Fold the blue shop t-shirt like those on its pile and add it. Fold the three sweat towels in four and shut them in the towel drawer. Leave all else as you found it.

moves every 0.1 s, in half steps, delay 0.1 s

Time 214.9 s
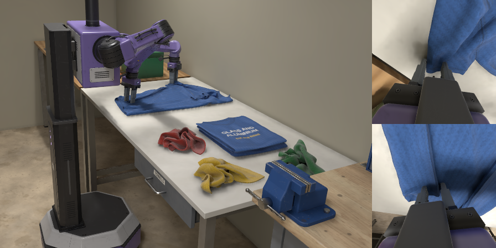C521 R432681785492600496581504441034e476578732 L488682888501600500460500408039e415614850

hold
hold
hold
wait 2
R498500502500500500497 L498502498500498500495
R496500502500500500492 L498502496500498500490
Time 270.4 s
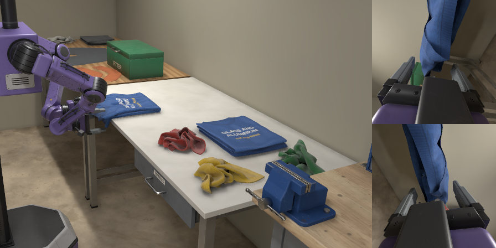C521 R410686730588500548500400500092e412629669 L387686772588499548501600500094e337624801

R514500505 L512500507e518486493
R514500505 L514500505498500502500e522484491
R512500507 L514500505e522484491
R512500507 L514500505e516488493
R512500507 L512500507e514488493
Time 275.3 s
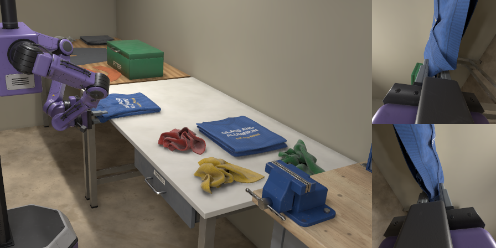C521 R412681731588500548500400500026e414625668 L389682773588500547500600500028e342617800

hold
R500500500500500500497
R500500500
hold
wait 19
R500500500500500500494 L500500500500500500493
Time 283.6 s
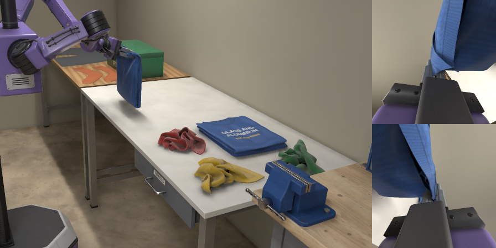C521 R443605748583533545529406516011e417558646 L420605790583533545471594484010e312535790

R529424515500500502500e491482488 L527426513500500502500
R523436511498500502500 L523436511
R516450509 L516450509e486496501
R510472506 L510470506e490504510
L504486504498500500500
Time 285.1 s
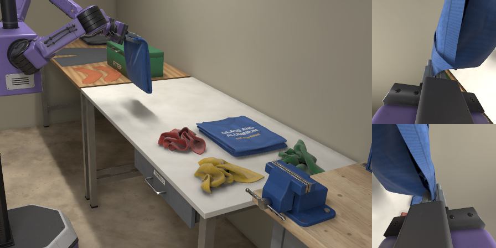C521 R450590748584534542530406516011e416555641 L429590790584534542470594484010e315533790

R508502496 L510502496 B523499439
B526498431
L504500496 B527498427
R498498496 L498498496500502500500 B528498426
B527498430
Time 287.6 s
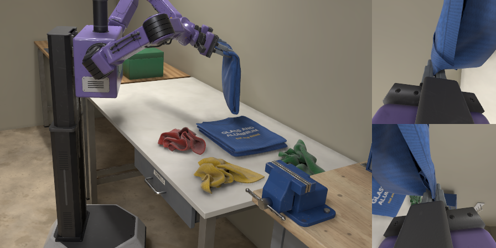C521 R559591697594535505534406503011e488555615 L556591744594535506466594498010e451533790

B538500504
B528500502
B517500502
hold
hold
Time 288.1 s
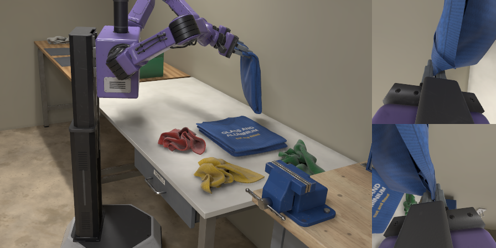C521 R575591700594535507535406503010e502555617 L571591747594535507465594498010e462533792

hold
hold
hold
hold
hold
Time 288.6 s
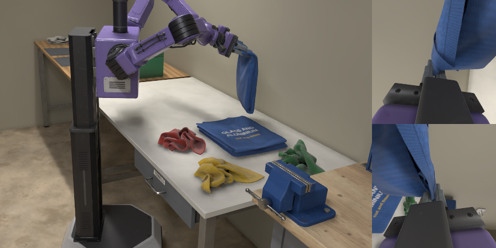C521 R574591700594534506534406503011e501555616 L570591747594534507466594498010e462533792

hold
hold
hold
hold
hold
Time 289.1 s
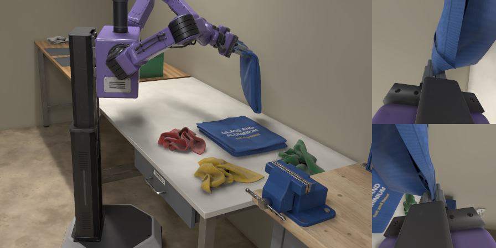C521 R574591699594534506534406503010e501555616 L570591747594534507466594498010e462533792

hold
hold
hold
hold
hold
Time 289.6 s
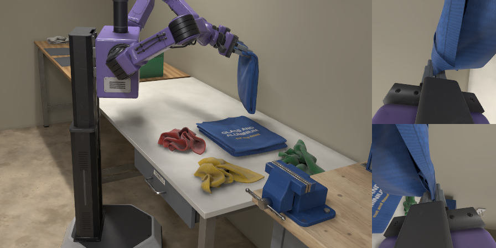C521 R574591699594534506534406503011e501555616 L570591747594534507466594498010e462533792

hold
hold
hold
R495500486500506500500 L505500488500506500500
R493500472500510500500 L513500473500512500500
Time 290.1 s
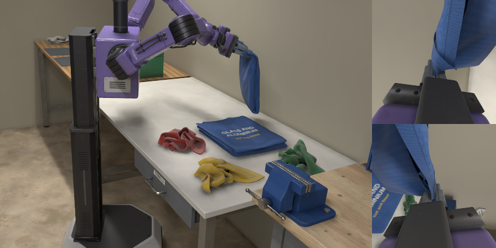C521 R574591699594534506534406503010e501555616 L571591747594534507466594498010e462533792

R488500455500518498500 L520500455500518498500
R485500443500522498500 L523500441500522498500
R483502437500526498500e487490489 L527500435500526498500
R483502435500528498500e489492488 L527500433500528498500
R483502437500528498500 L529500433500528496500
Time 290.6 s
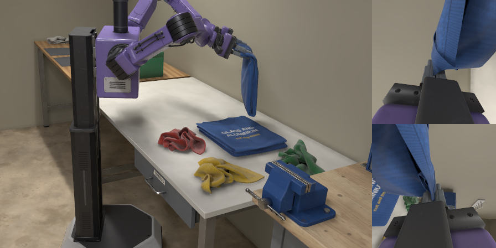C521 R572591689594533494533406498010e498553613 L575591736594534494466594502010e468536790

R483500439500528498500 L529502433498528496500
R483502443500528498500 L527502433500528498500
R483502443500528498500 L527502433500528498500
R485502445500528498500e490488502 L525502433500528498500
R485502447500528498500e492490502 L525502433498528496500
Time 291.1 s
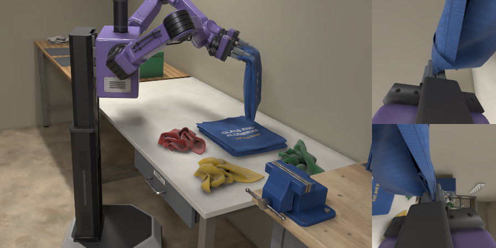C521 R568591677592532475531405492010e496550613 L581591723592532476469595508010e476540789

R486502449500528498500e492490504 L525502433498528496500
R486502451500528498500e492486508 L527502433498528496500
R484502451498528498500e490484510 L525502433500528496500
R484502451498528498500 L523502431498528496500
R484502453498528496500 L523502433498526498500
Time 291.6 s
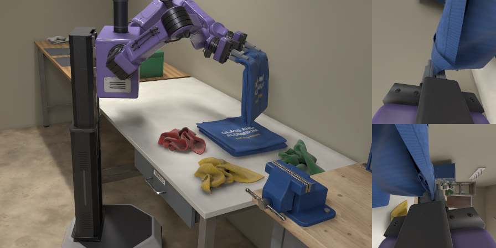C521 R565592666586530458527405487010e494548614 L587592709586530458473595513010e484546786

R484504455498528496500 L523502433498526498500e544546490
R484504457498526496500 L523502433498526498500e544550490
R484504457500526498500 L523504433498528496500e545554488
R486504459500528498500 L523504433498528496500e541552480
R488504461500528498500 L521506433498528496500
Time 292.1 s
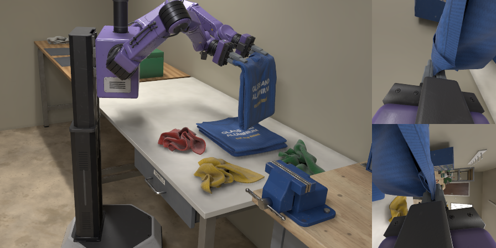C521 R562593657577528442522404483010e492544617 L592593694576528442477596517010e493556783

R492506464498528498500 L523506435498526496500
R494506466498526498500 L523506437498526496500
R497508470498526498500e503492530 L525508439498526498500
R499512470500526498500 L525512439500526498500e525528433
R501516472500526498500 L525516441500526498500e520524421
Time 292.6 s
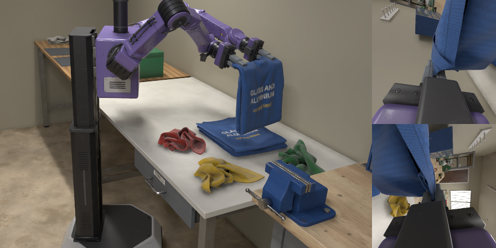C521 R561594649564526428517403481010e492541623 L597594681564526428482597519010e499563772

R503518472500526500500 L525518441500524498500e518526411
R503522474500524500500 L527520443500524498500e515538405
R503522478500524500500 L525520443500522498500e513550401
R501520482500520500500 L522518453500520500500
R501516486500516500500 L514512461500516500500
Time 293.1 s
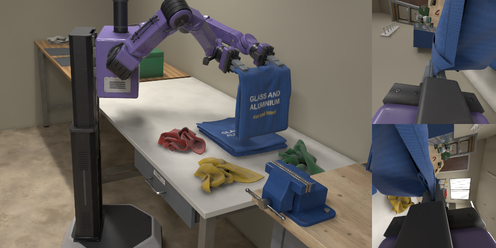C521 R562599644551526418514403478010e494542630 L602599669551526418486597522010e503572753

L507506478
hold
hold
hold
R498500500
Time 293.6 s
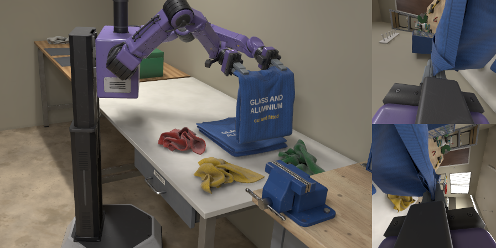C521 R562600643546526415512403477010e495542631 L604600665546526415487596523010e503576747

hold
hold
hold
L500498502500500498500
hold
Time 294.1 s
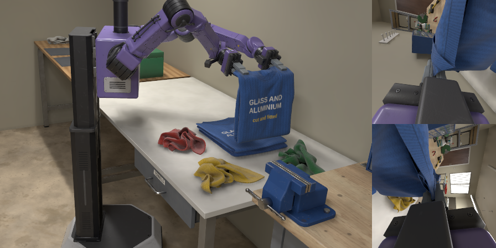C521 R562600642546526415513403477010e495542631 L604600665546526415487596523010e503576748

hold
hold
hold
hold
hold
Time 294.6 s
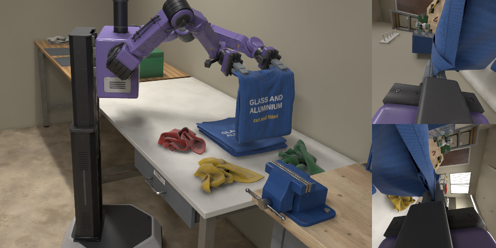C521 R562600642546526415513403477010e495542631 L604600665546526415488597523010e503577748

hold
hold
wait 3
R498510504 L498510504
R496520510 L496520510
R495536516 L495536516
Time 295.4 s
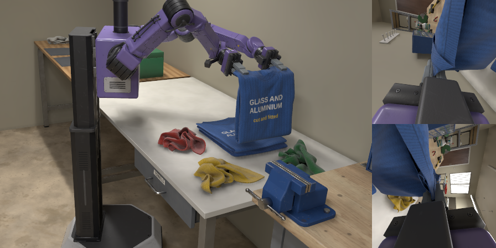C521 R562601643546526415513403477010e495542632 L604601665546526415488597523010e503577749

R493544522 L493544522
R491548526502502500500e520518531 L491550526
R489550527e520520531 L487550527500502500500
R487548527e519520529 L485550527e504502532
R485550529504500500500 L483550527502502502500e502500532
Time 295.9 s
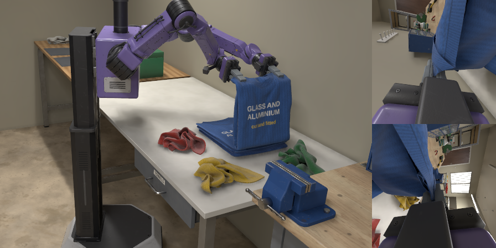C521 R560611647546526415512404477010e499546639 L602610670546526415488597523010e504578756

R483550529504500502500 L485550531504500502500
R481550531504500502500 L483548531
R481548531504500502500 L484548533504500502500
R482548533504500502500 L481548531504500502500
R482546533504500502500 L482548533504500502500
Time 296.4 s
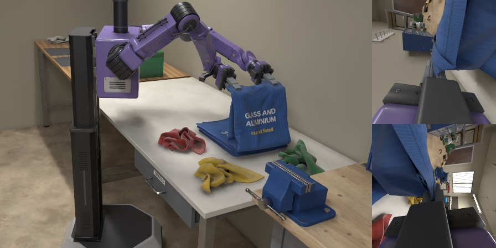C521 R557621653545529416513404475010e501550646 L599621676545528416487596525010e505578763

R482546533504500502500e514524531 L482546533504500502500
R482544535504500502500 L482544535
R482544535504500502500 L482544533504500502500
R482544535504500502500 L482544535
R482544535504500502500 L482544535504500502500
